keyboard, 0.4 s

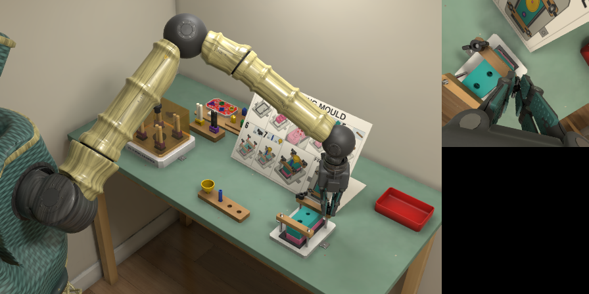R 307 1127 1207, 1 100 1, 99 0 -15, 13. Base. Camera 1230, 0 60 80, 100 0 0

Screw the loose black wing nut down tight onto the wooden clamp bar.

> e49 x13
